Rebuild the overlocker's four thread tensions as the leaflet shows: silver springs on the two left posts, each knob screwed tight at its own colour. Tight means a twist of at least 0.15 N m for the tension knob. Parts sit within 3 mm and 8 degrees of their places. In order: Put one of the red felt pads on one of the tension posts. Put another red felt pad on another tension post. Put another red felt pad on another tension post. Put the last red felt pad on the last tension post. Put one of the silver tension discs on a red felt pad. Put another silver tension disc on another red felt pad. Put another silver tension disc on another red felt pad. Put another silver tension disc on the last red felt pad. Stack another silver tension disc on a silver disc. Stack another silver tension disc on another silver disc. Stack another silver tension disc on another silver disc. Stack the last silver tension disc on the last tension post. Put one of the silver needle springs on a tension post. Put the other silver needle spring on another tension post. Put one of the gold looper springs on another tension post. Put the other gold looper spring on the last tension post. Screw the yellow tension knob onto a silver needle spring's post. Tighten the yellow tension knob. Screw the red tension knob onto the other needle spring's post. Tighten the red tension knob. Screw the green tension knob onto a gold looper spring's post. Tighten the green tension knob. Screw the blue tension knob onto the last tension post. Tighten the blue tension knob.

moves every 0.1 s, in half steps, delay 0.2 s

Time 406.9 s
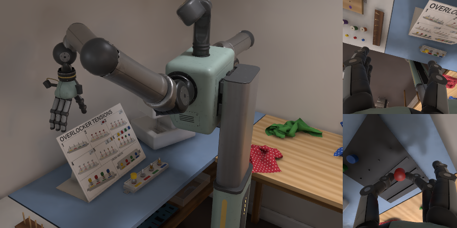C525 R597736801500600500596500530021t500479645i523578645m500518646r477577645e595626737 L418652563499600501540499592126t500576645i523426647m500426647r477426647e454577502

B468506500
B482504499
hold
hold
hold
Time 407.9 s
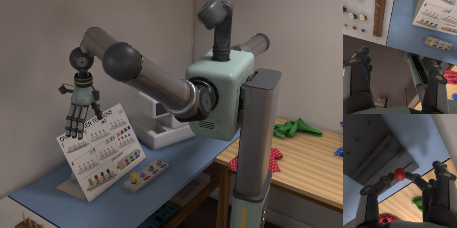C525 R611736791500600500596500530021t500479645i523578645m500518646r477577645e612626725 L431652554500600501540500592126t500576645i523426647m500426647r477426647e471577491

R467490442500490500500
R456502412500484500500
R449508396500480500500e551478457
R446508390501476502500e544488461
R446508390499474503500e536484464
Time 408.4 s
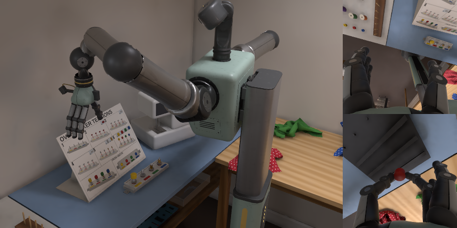C525 R603735776501600500593499538021t500479645i523578645m500518646r477577645e621621718 L431652554500600501540500592126t500576645i523426647m500426647r477426647e471577491

R445506389498474501500e523486474
R444502391498474501500e519490478
R442498390498474501500e516492482
R443498388500474500500e508494490 L501500497
R446498390500474500500e503498497
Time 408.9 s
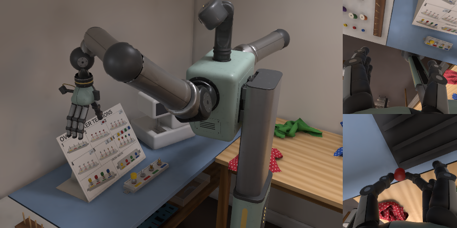C525 R588737746500600500581500559021t500479645i523578645m500518646r477577645e630617709 L431652554500600501540500592126t500576645i523426647m500426647r477426647e471577491

R445500389498472501500e494500507
R442500390498472501500e486508517
R431498400498474501500
R420500409498474501500
R406500428500474500500
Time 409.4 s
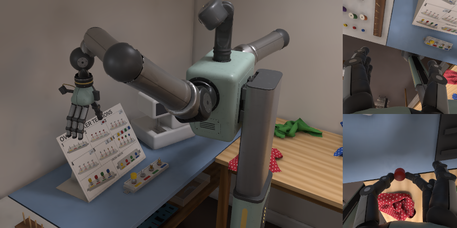C525 R569737714500600500561500579021t500479645i523578645m500518646r477577645e627618712 L431652553500600501540499592126t500576645i523426647m500426647r477426647e471577491

R394498440500474500500
R390498446498474501500
R389500444498472501500
R399498436500474500500
R403496425500474500500e336550536
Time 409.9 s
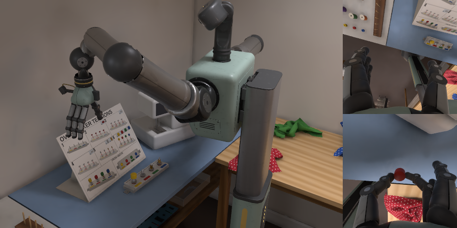C525 R544737698500600500541500591021t500479645i523578645m500518646r477577645e605629728 L431652554500600501540500592126t500576645i523426647m500426647r477426647e471577491

R410494413500472500500e326542519
R417490408501474502500e320524500
R423488401500474500500e306496482
R428486403500472500500e305464461
R427486406500472500500e322460440
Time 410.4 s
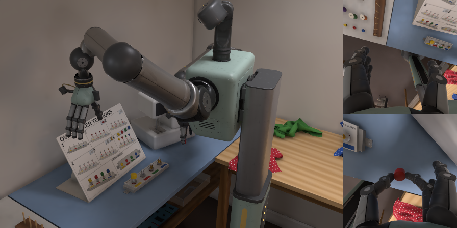C525 R519736676499600500517500598021t500479645i523578645m500518646r477577645e560641736 L431652553500600501540500592126t500576645i523426647m500426647r477426647e471577491

R424486409500474500500e342454426
R421490408498474501500e368470417
R420494409498474501500e392486415
R422498410498474501500
R422498410498472501500e417488408
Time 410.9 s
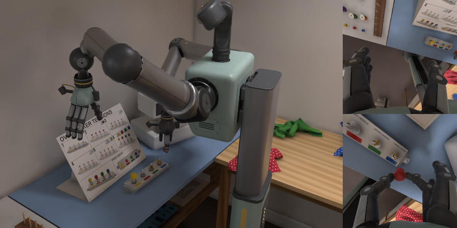C525 R497733651500600500492500600021t500479645i523578645m500518646r477577645e513632718 L431652553500600501540499592126t500576645i523426647m500426647r477426647e471577491

R430500417500476500500e427474410
R435502428501480502500
R449510444499484503500
R466516458498490501500
R482520480498494501500
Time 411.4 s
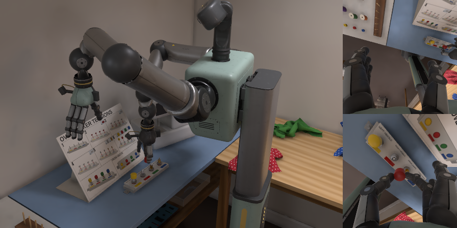C525 R477733628500600500470500595021t500479645i523578645m500518646r477577645e492628694 L431653553500600501540499592126t500576645i523426647m500426647r477426647e471577491

R496518495
R503512501
hold
hold
Rt500510497m500488497
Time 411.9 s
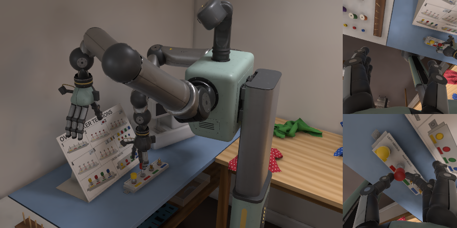C525 R473738624500600499466500594021t500479645i523578645m500518646r477577645e488632688 L431652553500600501540499592126t500576645i523426647m500426647r477426647e471577491

hold
hold
R502498504
R502498505
hold
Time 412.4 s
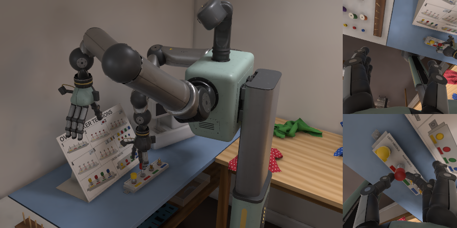C525 R473738624500600499466500594021t500480645i523578645m500519647r477577645e489632688 L431652553500600501540499592126t500576645i523426647m500426647r477426647e471577491

hold
Rt500508497m500486495
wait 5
R504500500
R505504502
R505506502
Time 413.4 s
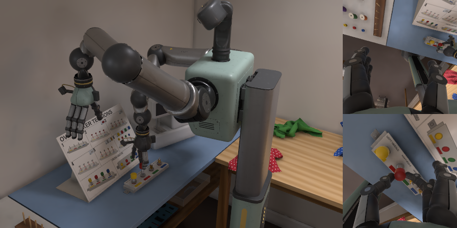C525 R473738625500600499466500594021t500480645i523578645m500519647r477577645e489632688 L431652553500600501540499592126t500576645i523426647m500426647r477426647e471577491

R503506503
R503506501
R503506501
R503504501
R503504501
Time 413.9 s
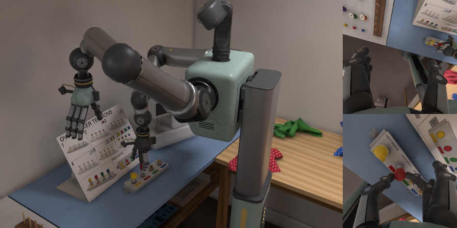C525 R474740625500600499466500594021t500480645i523578645m500519647r477577645e489633688 L431652553500600501540499592126t500576645i523426647m500426647r477426647e471577491

R503504501
R503504501
R503504501
R503504501
R503502501
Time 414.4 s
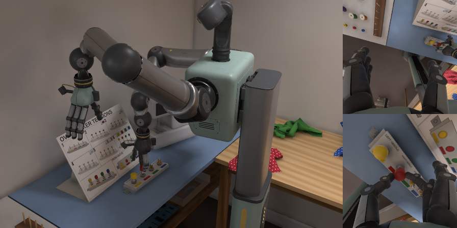C525 R474741625500600499466501594021t500480645i523578645m500519647r477577645e489634688 L431652553500600501540499592126t500576645i523426647m500426647r477426647e471577491

R503502501
R503504501
R503498501
hold
hold
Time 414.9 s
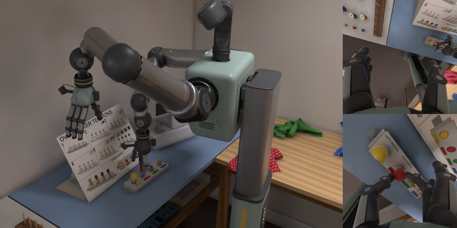C525 R473742625500600499466500594021t500480644i523578645m500518647r477577645e489635688 L431652553500600501540499592126t500576645i523426647m500426647r477426647e471577491

hold
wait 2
R503500501500508500500
R503500501500548500500t500511496m500481493r500501500
R503500501500588500500t500512496m500480492
R500500500500608500500
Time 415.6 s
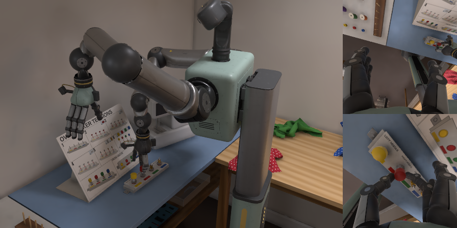C525 R473742625500600499473501596021t500480644i523578645m500519647r477577645e489635688 L431652553500600501540499592126t500576645i523426647m500426647r477426647e471577491

R500500500500612500500r500499500e503518503
R500500500500614500500e498502496
R500498500500612500500
R501498502500612500500e497498493
R499500503500612500500e498498495
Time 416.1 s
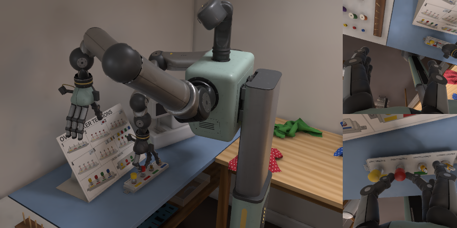C525 R473742625500600500568500573020t500480644i523578645m500518647r477577645e490639689 L431652553500600501540499592126t500576645i523426647m500426647r477426647e471577491

R499500503500612500500e497490497
R499498503500612500500e497494499
R500498504500614500500e500500500
R500500504500612500500e500498500
R500500504500612500500e502502504
